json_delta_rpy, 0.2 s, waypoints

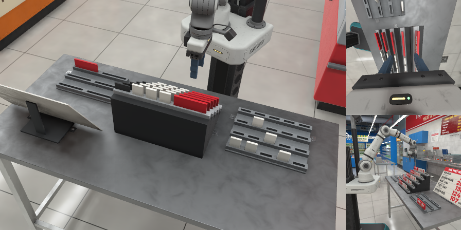R 565 277 300, 1 0 -100, 94 34 1, 58. Base. Camera 1303 768 957, -56 -44 -70, -64 77 3

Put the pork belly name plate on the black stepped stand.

{"arm": {"position": {"x": -37.1, "y": -14.6, "z": 12.8}, "rotation": {"roll": -0.2, "pitch": 0.5, "yaw": 0.0}, "grip": 0.89}}
